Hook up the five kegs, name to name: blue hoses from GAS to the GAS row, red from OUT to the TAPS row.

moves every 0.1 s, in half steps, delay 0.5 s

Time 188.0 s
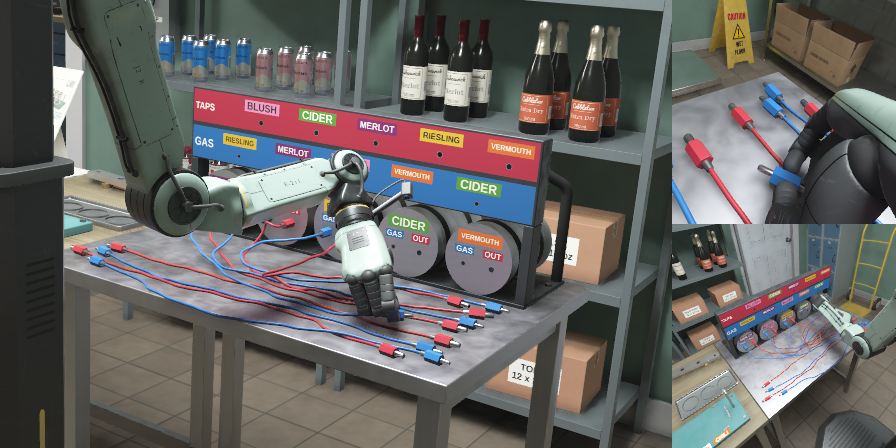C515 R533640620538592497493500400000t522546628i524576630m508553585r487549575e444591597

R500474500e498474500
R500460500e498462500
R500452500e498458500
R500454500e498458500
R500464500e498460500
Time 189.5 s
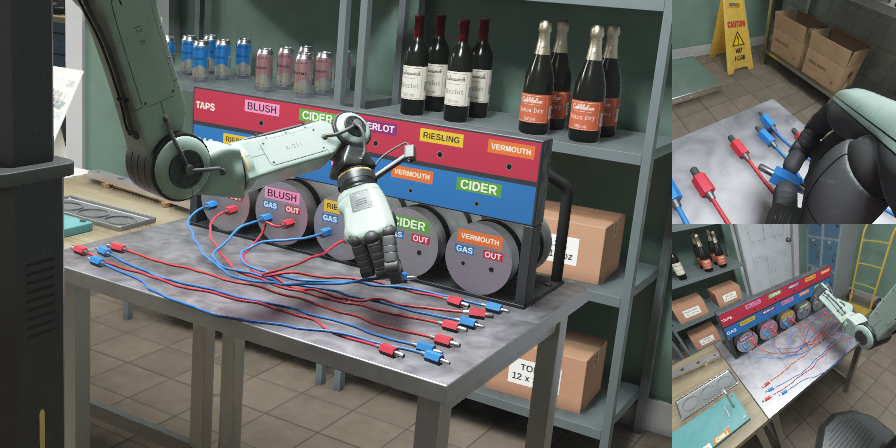C515 R534625620538592497493500400000t522546628i524576630m508553584r487549575e444578597

R454448577506464500500
R450454578506464500500
R446460580506464500500
R441470582504466502500t501503499i501497499
R439480581504468502500m500500499
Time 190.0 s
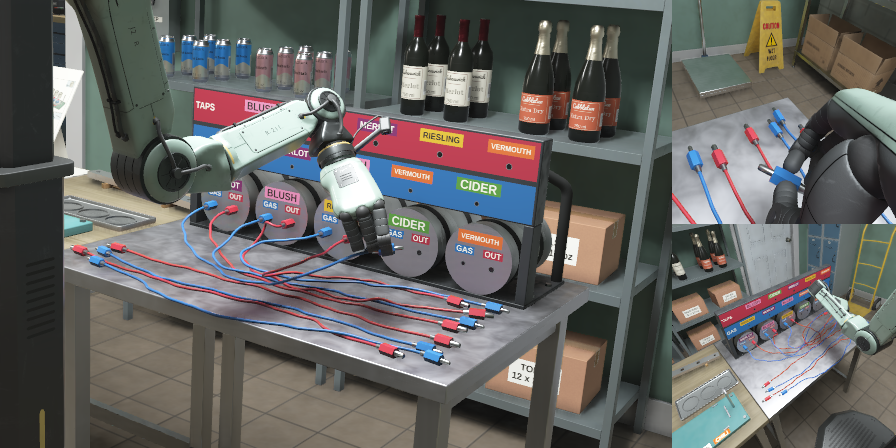C515 R527615632539591509514504401000t522546628i524576630m508553584r487549575e439579596

R435492583504470502500t501504498i501496498r500500499
R433500581502472502500t501505498m500500499
R431498581502472502500i500495498m500500499r500501499
R431492581502470504500t501506498m500500499r500501499
R434486579502470504500t501507497i501494498m500500499
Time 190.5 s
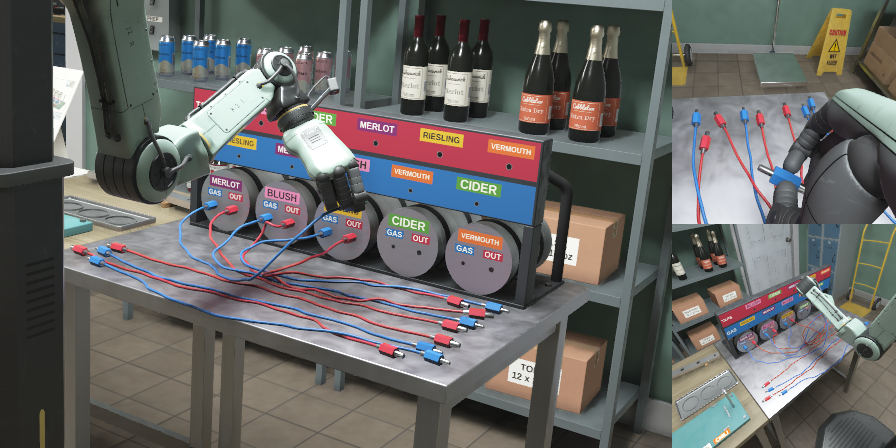C515 R511604655533591525546508411000t522546628i524575630m508553584r487549575e433580597

R434482579504470504500i501493497m500500499r500500499
R436476579504468506500t501508496i501492497m500500498
R440474577502468506500
R458494579502474504500t502509495i502491496r500500498
R478518578502482504500
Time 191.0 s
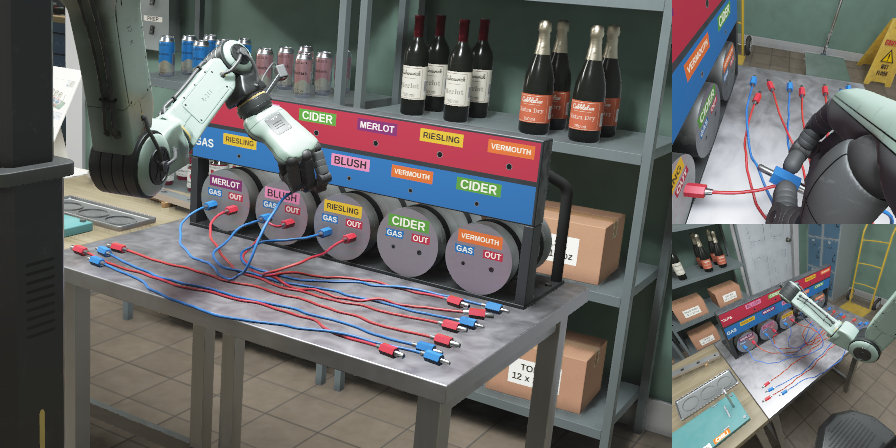C515 R492602678523591534568510427000t522546628i524575630m508553583r487550573e429579601

R495528560500490502500t502510494i502490495m500501499r500501498
R507528539500496500500
R509518517502498500500t502512494i502489495m500500498
hold
Rt502512493i502488494m500500498r500500499
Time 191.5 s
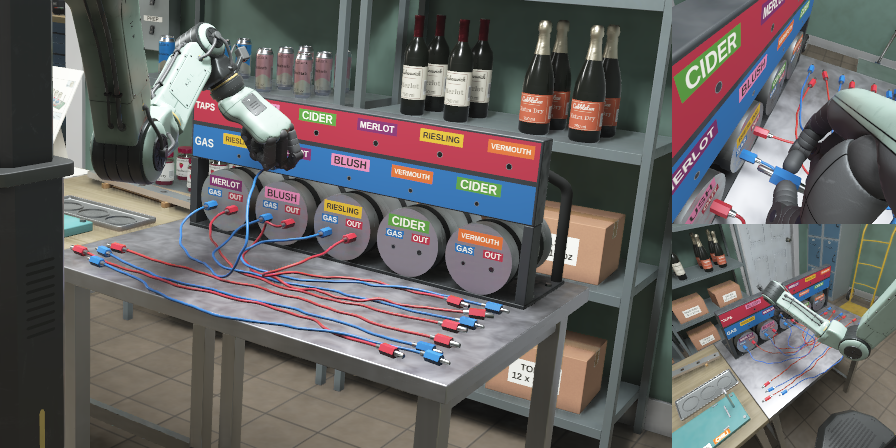C515 R476599700510591539584513448000t522546628i524575630m508553581r487550571e427576611

Rt501508496i501491496m500501498r500501498
Rt500506497i500494497m500501498r499501498
Rt501506497
R500500500m500500499r500500499
hold
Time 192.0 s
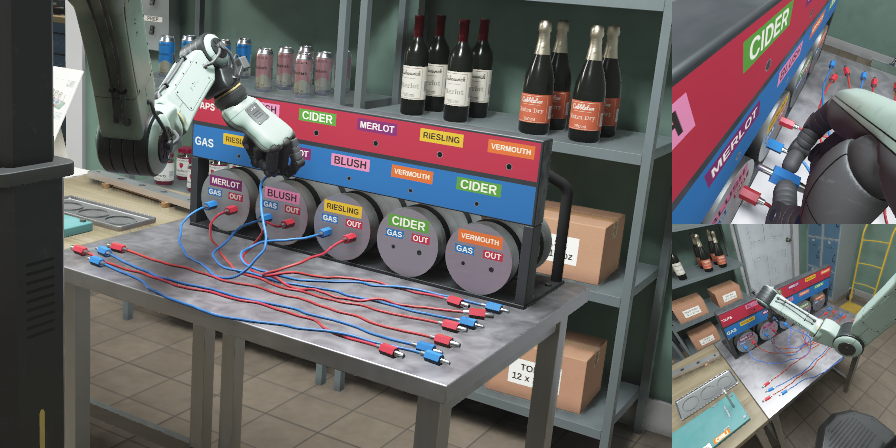C515 R477603707508591540586514451000t522547628i525575630m508553578r487551570e428574616

hold
R505500508498502502500
R511500517496504504500
R513500519496504504500
R511498517
R507498511
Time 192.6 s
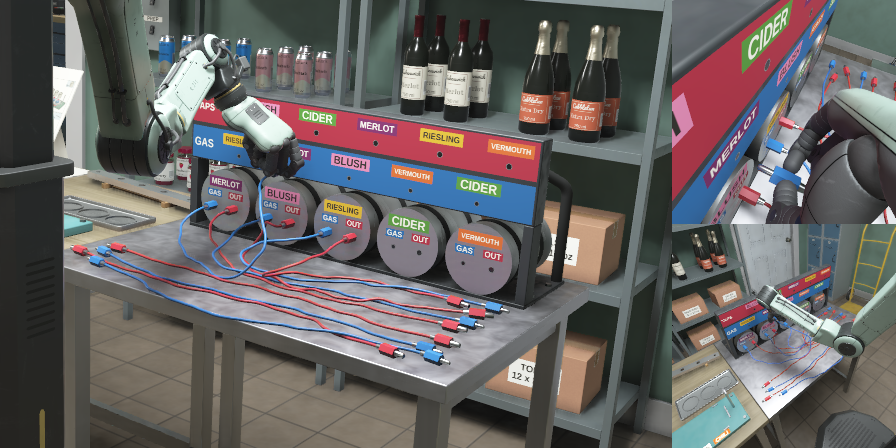C515 R477603707508591540586514451000t522547628i524575630m508554576r486552568e428574616

R507498509
R507500509
R505500508
hold
R502500502
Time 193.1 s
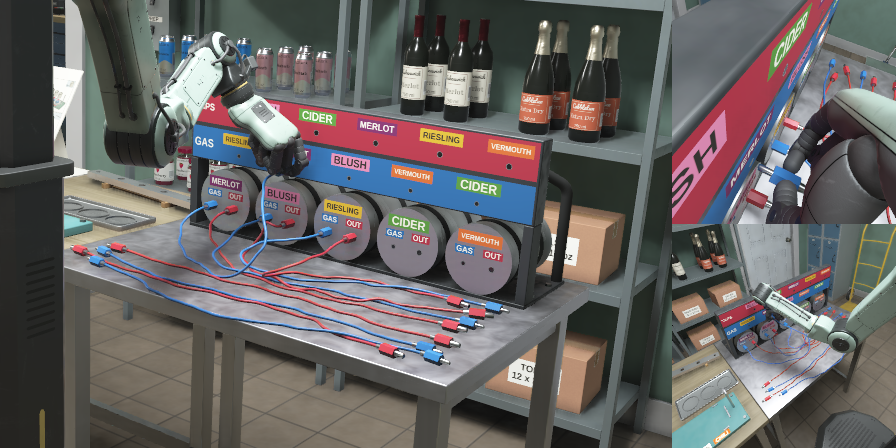C515 R479603711507593537585514449000t522547628i524575630m508554576r486552567e430572621

Rt501508496i501492497
Rt502509495i502491496
R502498502500502500500t502512494i502488495
R502496504t502513493i502487494
R502494506502504498500t503515492i503485493
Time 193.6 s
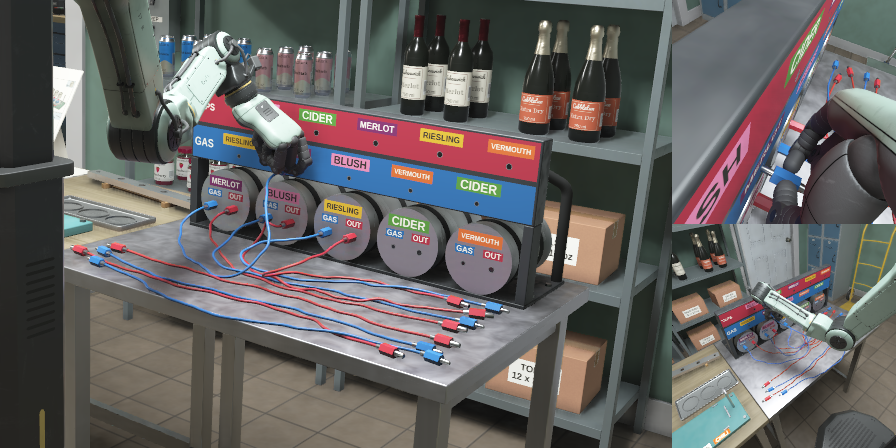C515 R481603713507593537585514449000t522547628i524575630m508554576r486552567e430571623

R503494508504506498500
R505494510504504496500
R507494513504502496500
R509494515506502496500
R507494511
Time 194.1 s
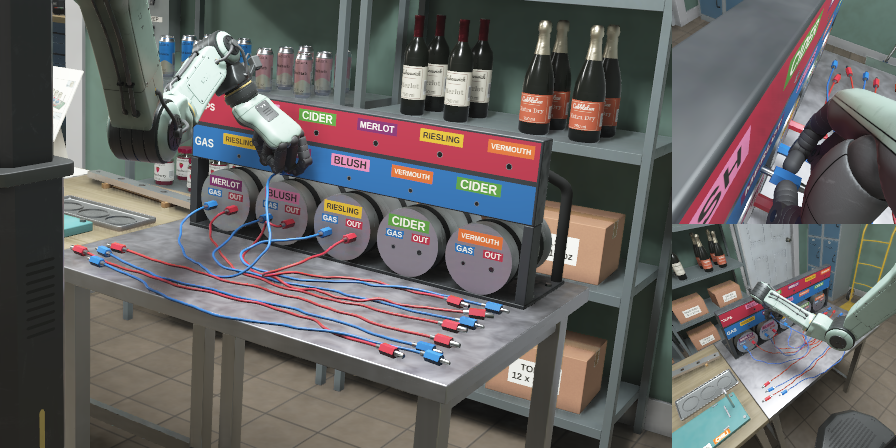C515 R481603713507593537584514448000t522547628i524575630m508554576r486552567e430570624

hold
hold
hold
R502496502t502507496i501492496
R500500498t501500500i500499500
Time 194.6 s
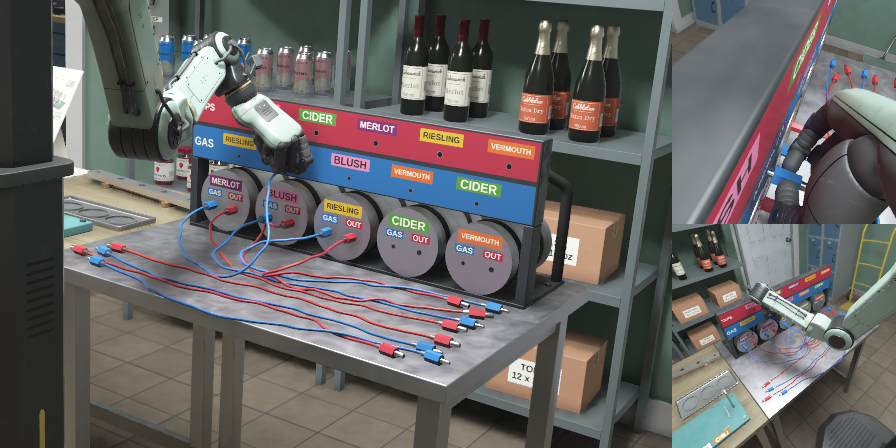C515 R482603715511591540583514445000t520548628i524576631m508554576r486552567e430570624

R500500498t500499500i500501500
R498500496
R493504487502500498500t500499500i500502500
R490506479504500496500t500499500
R488508473506500496500t500494500i500505500m500500501r500500501
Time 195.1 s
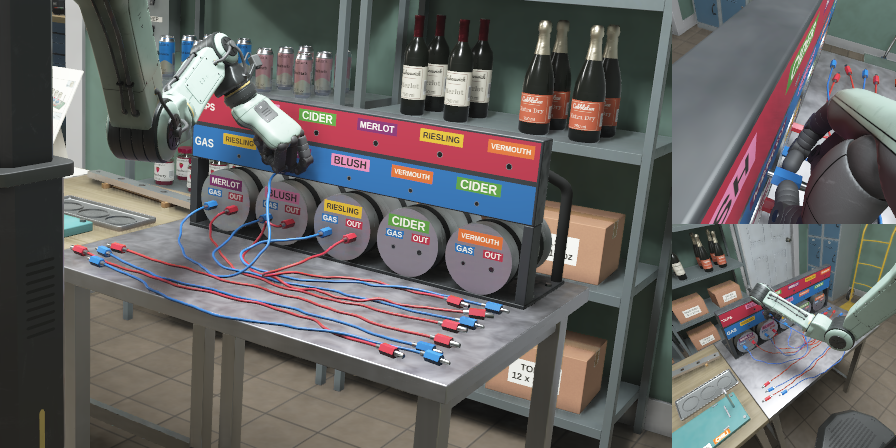C515 R482603715511591541583514445000t520547628i524576631m508554576r486552567e430570624

R488506473506500496500t500488501i499504499m500499506r500498505
R493504483t501489500i499502499m500498509r500497508
Rt501494500i499499500m500498509r500497508
Rt501499500i500497500m500500507r500499506
Rt501501500i500498500m500501505r500500505
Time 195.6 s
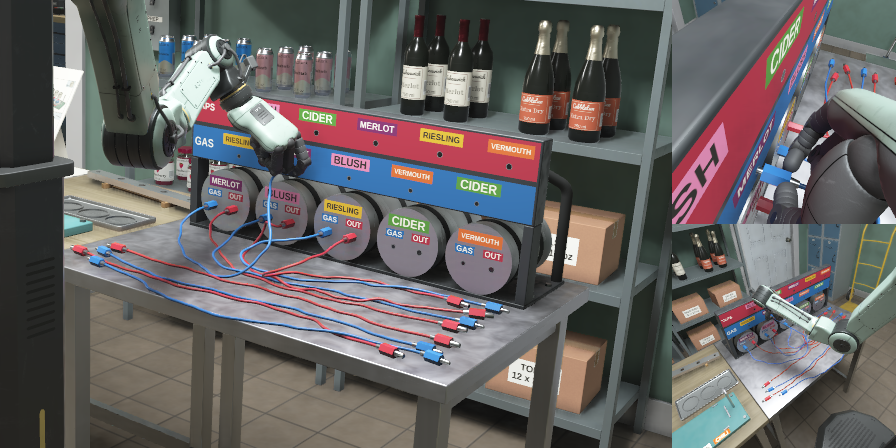C515 R480603712513589543583514446002t521545629i524578631m508554576r486552567e429572620

Rt501505500i501496500
Rt500504500i500495500
Ri501495500
Ri501495500
Rt500501500i501495500
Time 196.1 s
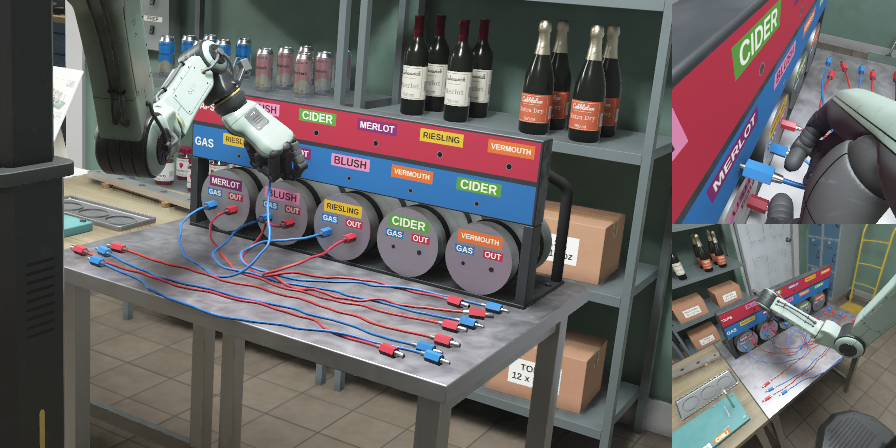C515 R479604709514588545583514446012t522534629i523580631m508552588r486548578e428575615

Rt500502500i500495500
Rt500502500
Rt500504500
Rt500504500i500500499
Rt500500499i500498499r500500499
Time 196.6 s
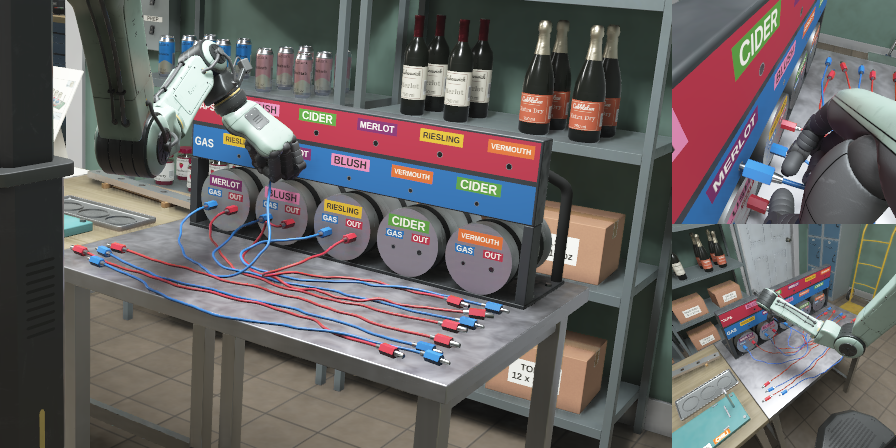C515 R479604709514588545583514446004t522539629i524572631m508553590r486548580e428575615

Rt500502498i501495498m500500497r500500497
Rt501505497i502491497m500499496r500500496
R504498506t501506497i501492497m500500496r500500496
R507496513t500501501i499503501m500500503r500500503
R509494517i499504502m500500503r500500504
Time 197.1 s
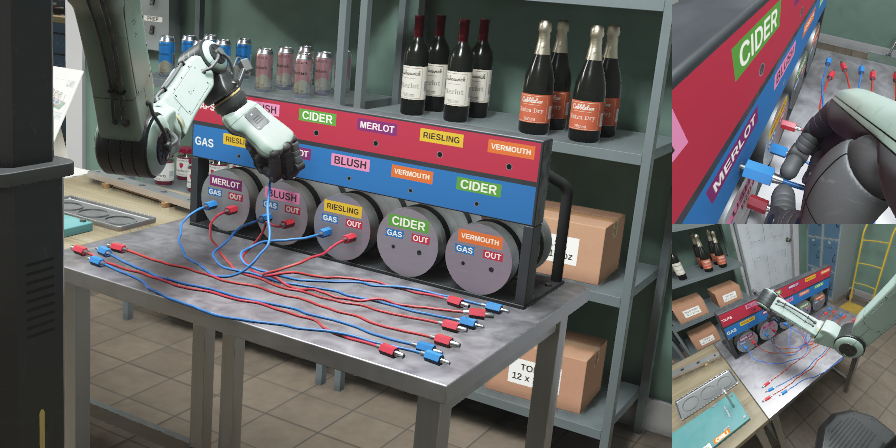C515 R479604709514588545583514446000t522543629i524570631m508553590r486548580e428575615

R512496521t501501502i499504502
R514496525m500500501
R516494529
R519494536
R523494542t501498500
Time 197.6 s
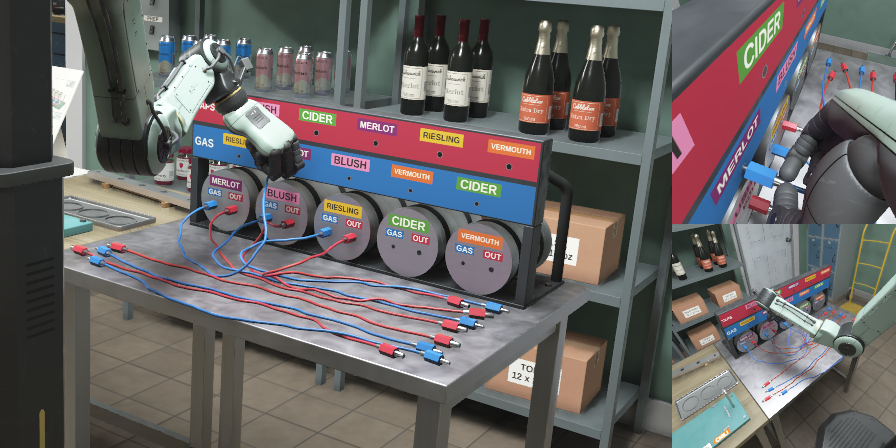C515 R479603710514588545583514446000t521544628i525567630m508552588r486548578e428574616

R526492548
R526494546i500499501
R528494548t501501500
R526494546t501503499i500498500m500500499r500500499
R523494540t501500499i500500501
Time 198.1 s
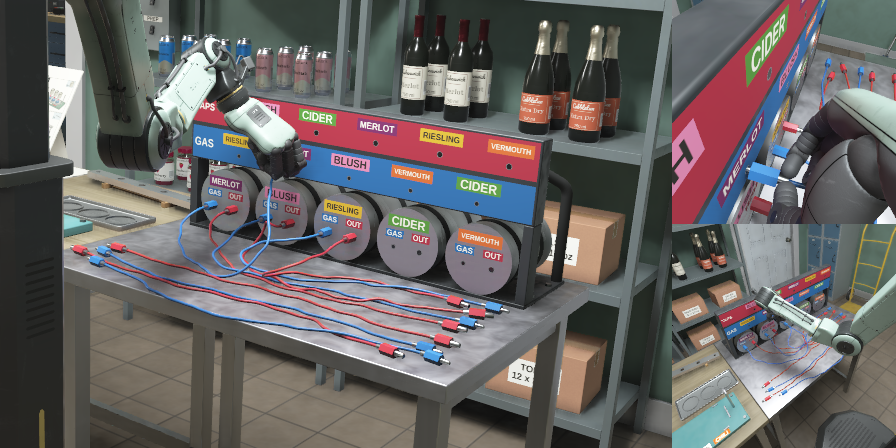C515 R480603711514588544583514445000t522546629i524570631m508552590r486548580e428573618

R520494530t500494501i499504501
R515494519t500490501i499507501m500500501r500500501
R509496511i499507501r500500501
R504498500500498500500t500495500i499506502
R491504483i500502501
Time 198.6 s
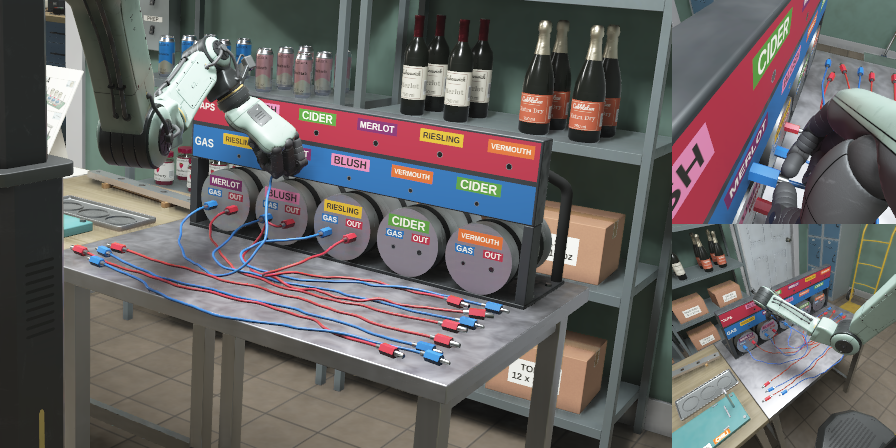C515 R480603711515589544582514444000t522545628i524571630m508552589r486548579e429572620

R489498485
Ri500499500
hold
hold
hold
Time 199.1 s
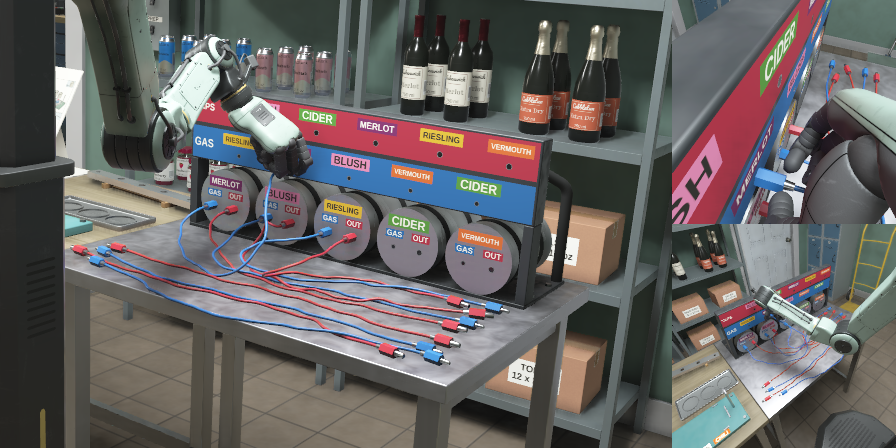C515 R481603712515588545582514445011t522535629i523578631m508552590r486548580e429573619

hold
R495484490t500497500i499503500
R491470481
R488462469
R486462455
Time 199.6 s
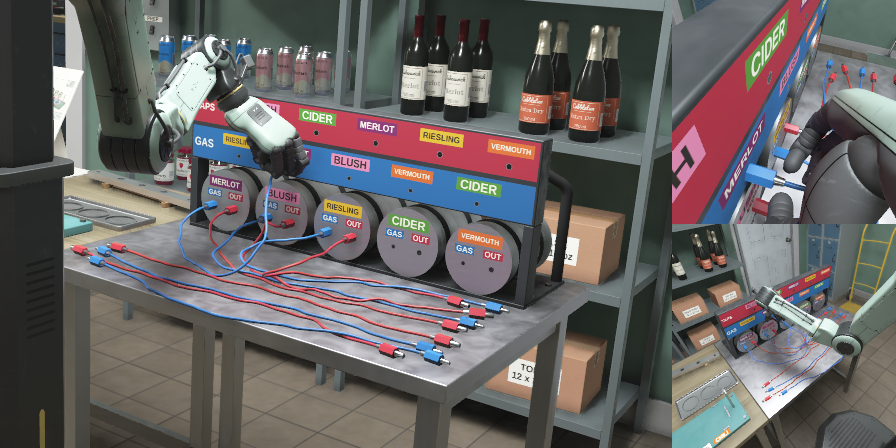C515 R480603710514588545583514446011t522535629i523578631m508552590r486548580e428574617

R495472433498502502500
R512490419498508502500
R542510425496516500500
R569524439496522498500
R579532446496526498500
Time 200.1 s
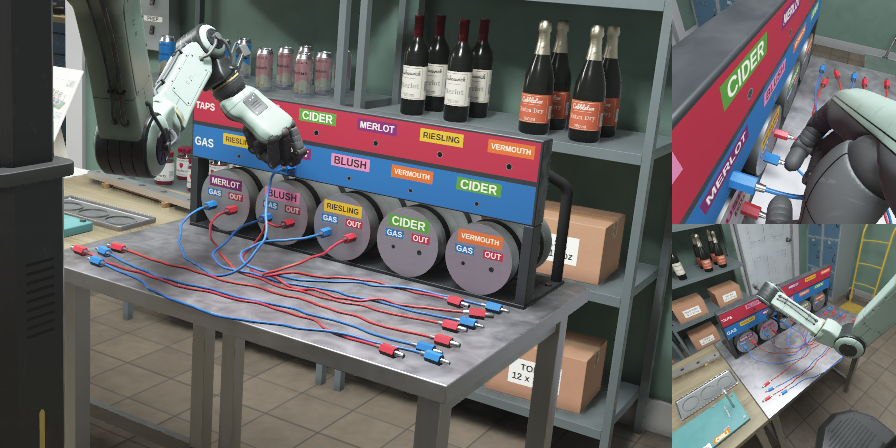C515 R478596705514588545583514446015t522532629i523581631m508552590r486548580e427575615

R579534444494526500500
R575534440494528500500
R573534438496528498500
R571536437496528498500
R571536437494528498500
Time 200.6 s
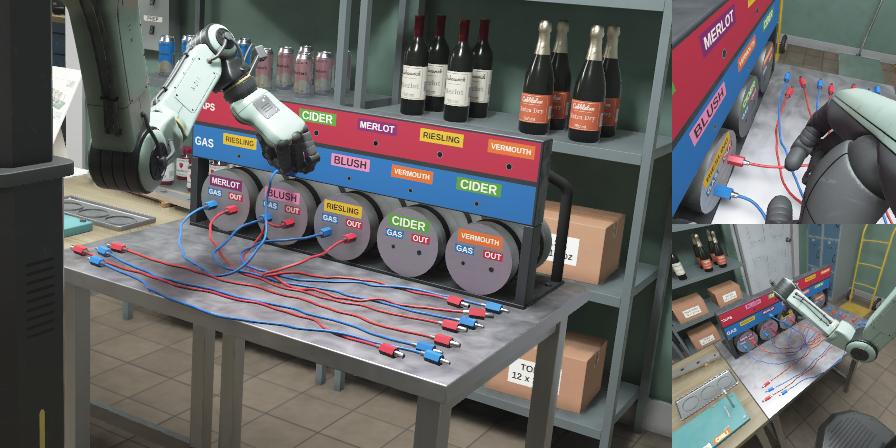C515 R490598684521589540573513433016t522532629i523581631m508552590r486548580e429578604

R569536437494530498500
R565538435494532498500
R565536435494530498500
R569534435496530498500
R573532438496532498500
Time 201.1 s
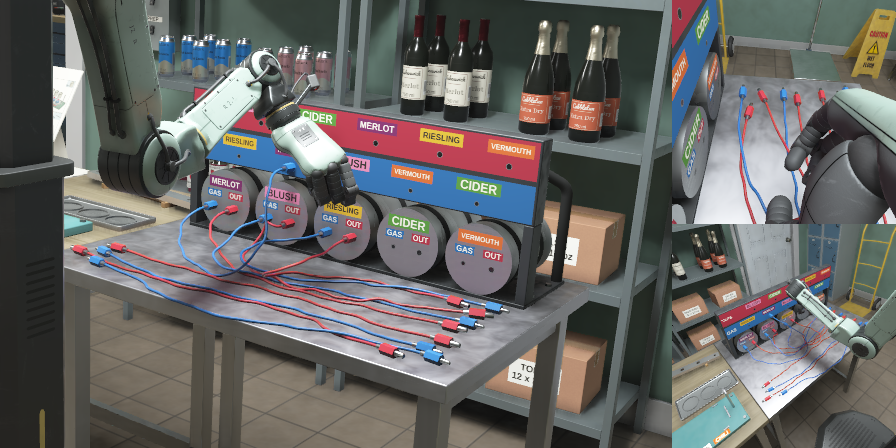C515 R509607668530590531556510418016t522532629i523581631m508552590r486548580e433579602

R575530440496532500500
R577526442496530502500
R579524442496530502500
R581522444496532500500
R580520448498530500500
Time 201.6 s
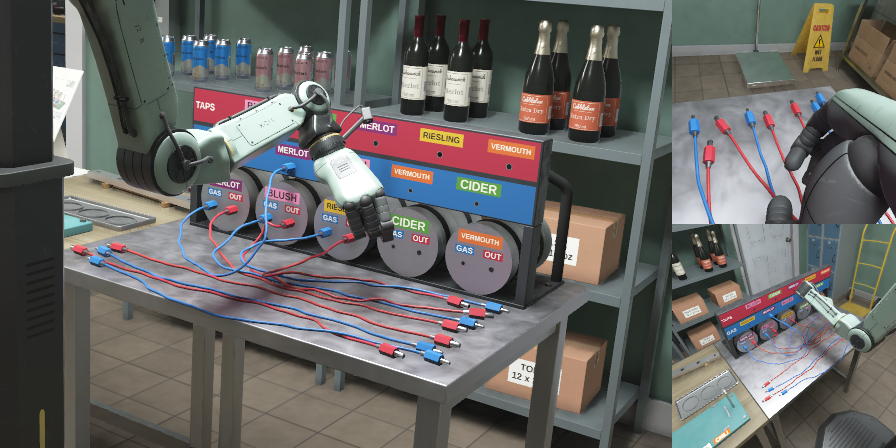C515 R529617650538591517530505405016t522532629i523581631m508552590r486548580e440577602

R567526459498524502500
R551536470498520502500
R534540481498514500500
R517538489498508500500
R504530496498504500500
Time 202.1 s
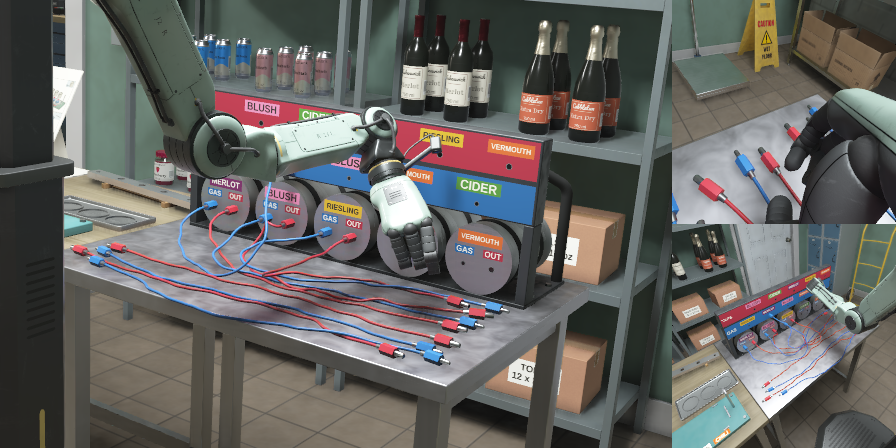C515 R551624633540592502500502400016t522532629i523581631m508552590r486548580e456571607

R500514500
hold
hold
hold
R500502496500494500500t500497500i500503499
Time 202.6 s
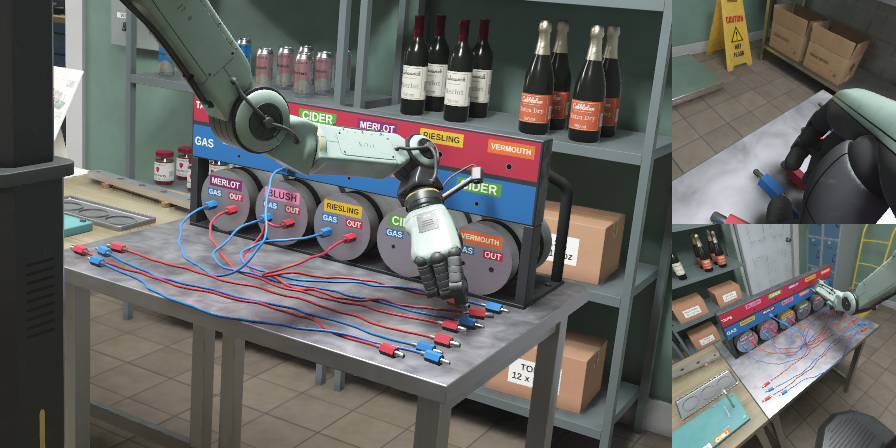C515 R561635626538592495485500401016t522532629i523581631m508552590r486548580e471561613

R501502492500488500500t500495500i499505499
R499504486500482502500
R501504482500476502500i500502500
R500504480500474502500
R499504482500474502500
R501506482500472502500
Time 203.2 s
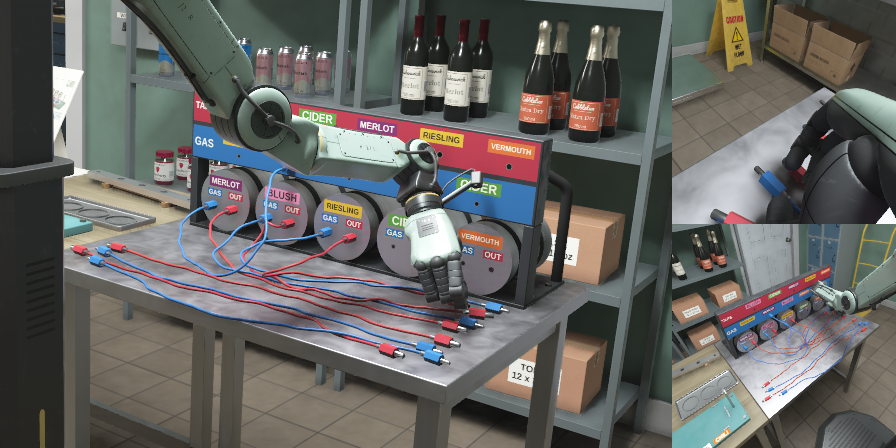C515 R561636626539592495487500401017t522531629i523582631m508552590r486548580e472561613

R501506482500472502500
R499504482500474500500
R501504484500474500500
R501506482500474502500
R501506484500476502500
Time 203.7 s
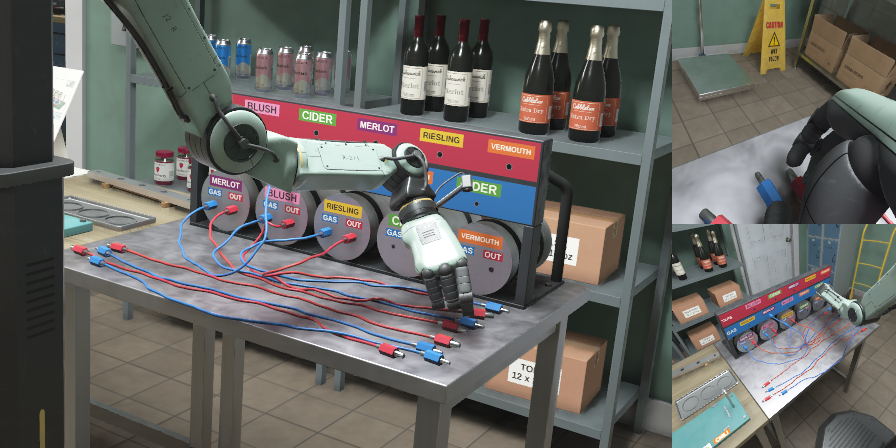C515 R561637622536593503509500400023t522527629i523586630m508552590r486548580e463569604

R501514486498482500500
R499520490500488500500
R495522492500494500500
R491516487
R486510479
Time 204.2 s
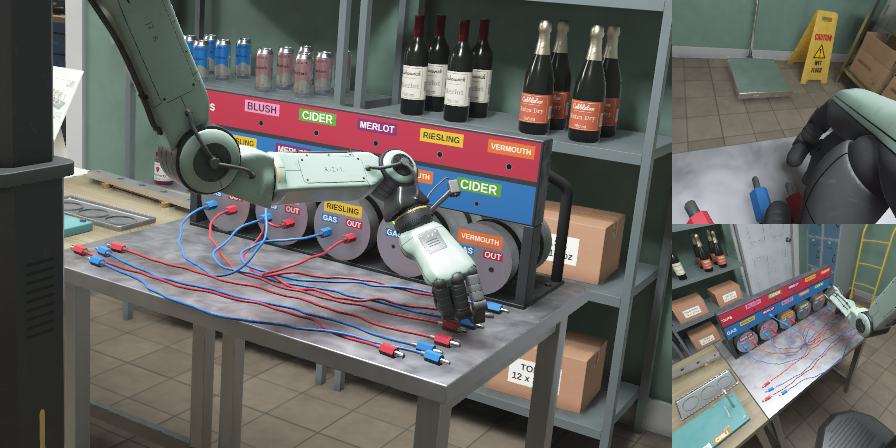C515 R562638617532594512534500406023t522527629i523586630m508552590r486548580e455575596

R482504472
R480500470
R480496474t500502500i500498500
R491476487500502500500t500505500i501495500
R500458504502508500500i500495500
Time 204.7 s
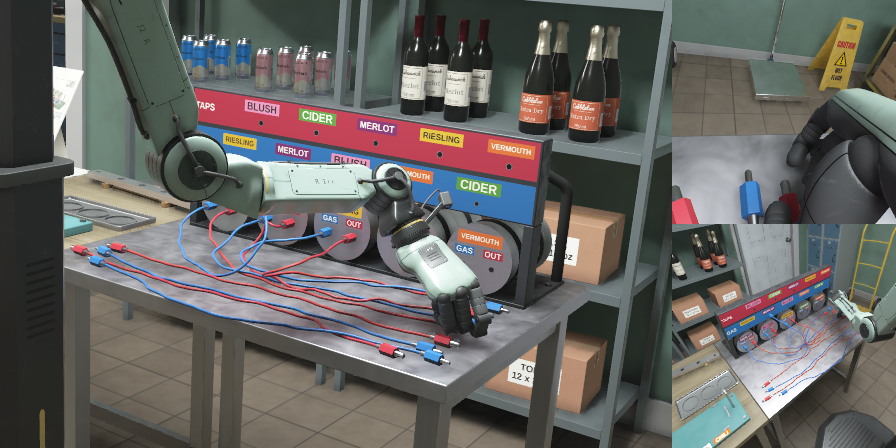C515 R561643614530594515544500410023t522527629i523586630m508552590r486548580e451576592

R507466519504518500500i501495500
R508486527506528500500t500502500i500497500
R510496531506534500500i500499500
R510498531506536498500t500499500i500499500
R508498531506534498500t500502499i501496499m500500498r500500498
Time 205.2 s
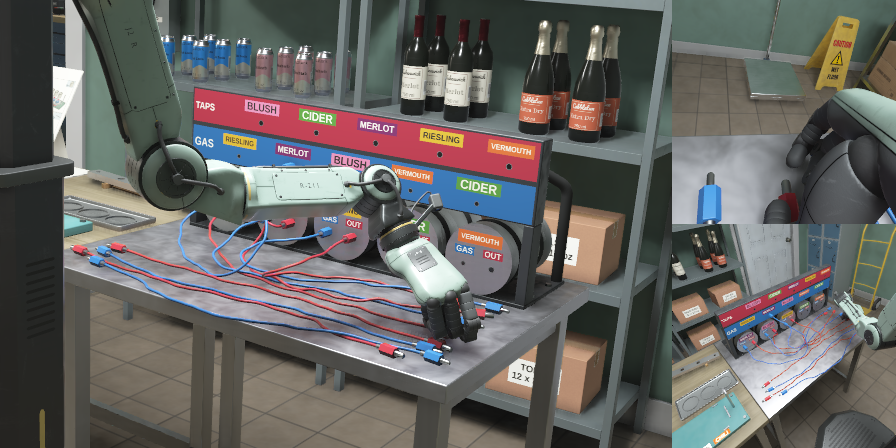C515 R557639608531594515543500410018t522530629i523582630m508552590r486548580e445579589

R506498531506534498500t499500500i500500501m499500500r500500499
R508498531508534499500t500501500i500501500r500500501
R508498531508534499500m500500501r500500501
R508498531506534498500
R508498529504530498500
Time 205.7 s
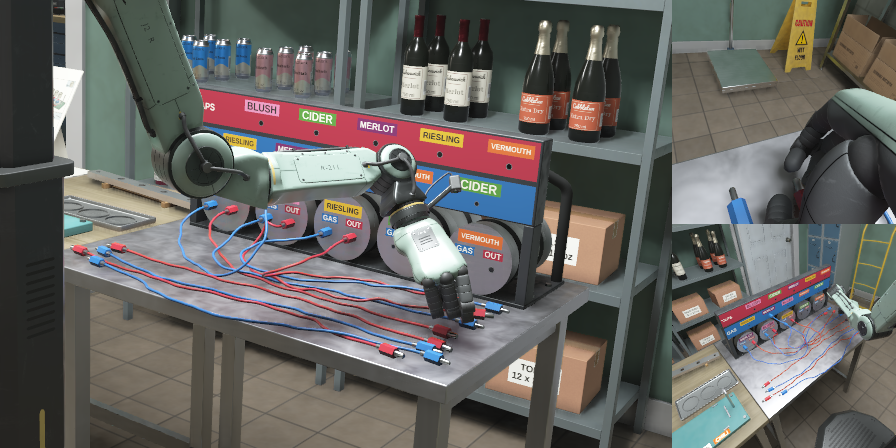C515 R559636614535593511518505402014t523532629i523579630m508552590r486548580e454575596

R504498520504522498500
R501498512504516500500
R502498506502508500500
hold
hold
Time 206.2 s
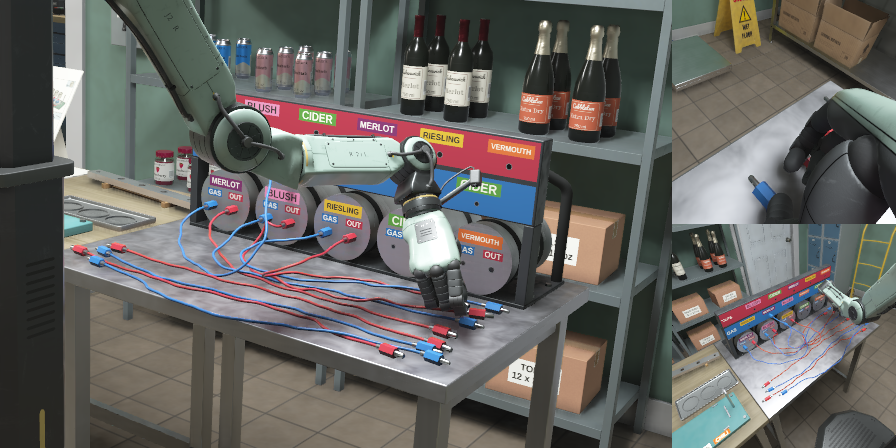C515 R561636623540592505485511402012t522534629i524578630m508552590r486548580e467566606

R505510492500502500500
R507520487500506500500
R505526486502506502500
R503528490
R502526496
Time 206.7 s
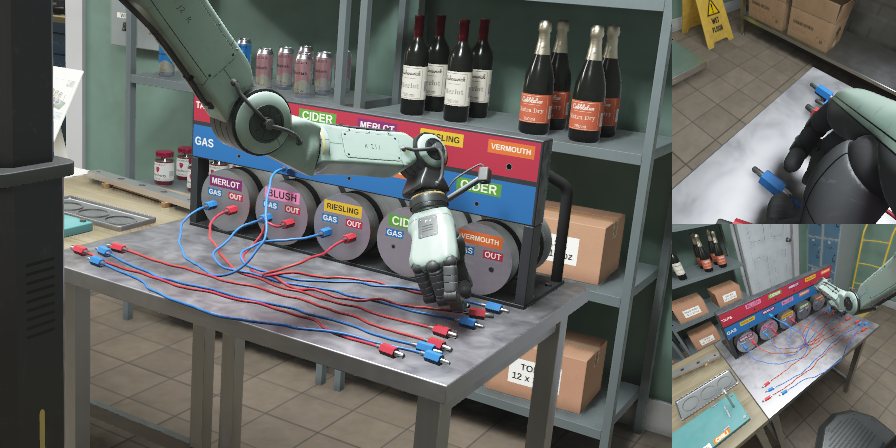C515 R562635626541591501473514405012t522534629i524578630m508552590r486548580e472561611

R500522500
R498512500
hold
hold
Rt500502500i500499501
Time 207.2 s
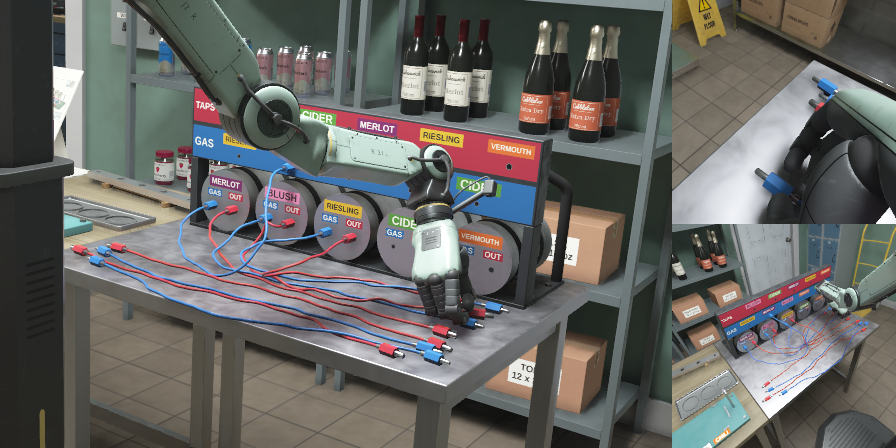C515 R563641623540591500469514406012t522534629i524578630m508552590r486548580e476559611

Rt500505500i500496501
hold
Ri500495500
Rt499502500i500495500
Rt499502500i501495500
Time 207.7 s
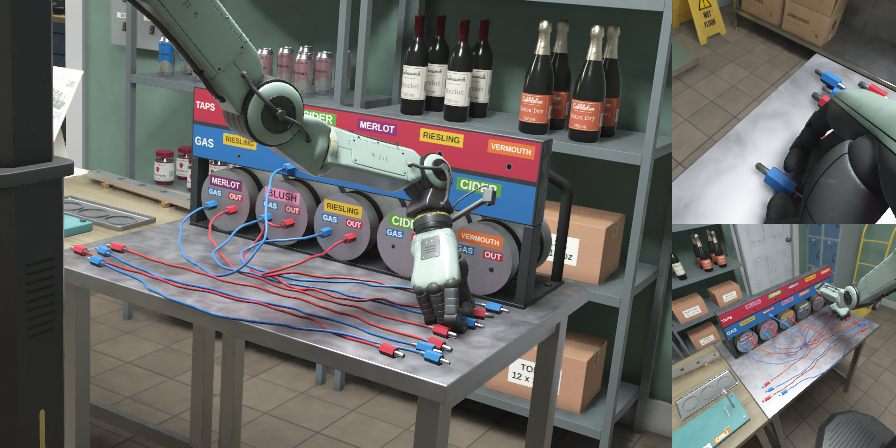C515 R563644623541591501469514406012t523534629i524578630m508552590r486548580e477558611

Rt499499500i500498500
Rt500503498i501495497m500500498r500500499
Rt501510495i502490494m500500496r500500496
Rt501512494i502489493
R502498500t501509496i501492496m500500496r500500496
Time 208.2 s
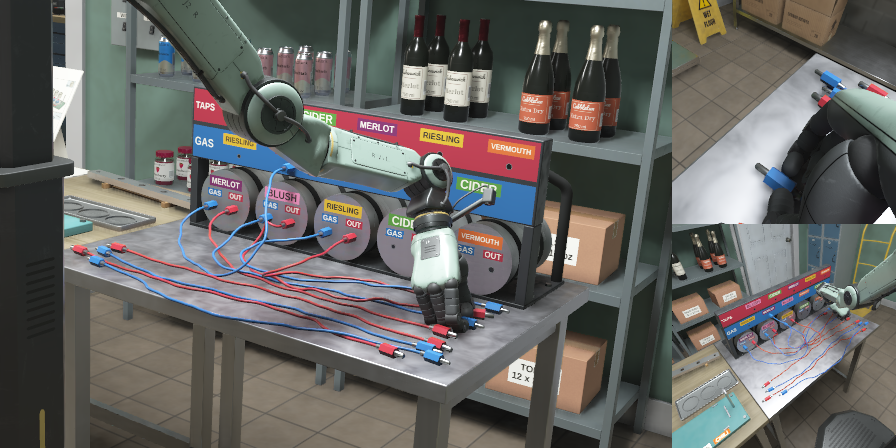C515 R563644623541591501469514406004t523538629i524572631m508552590r486548580e477558611

R502490500t502512495i502490496m500500496r500500497
R502480500t502513495m500500496r500500497
R500476500t501514494i502488495m500500496r500501497
R498476500i502487494m500500496r500501497
R498486500t502515493i503486493m500500496r500501497
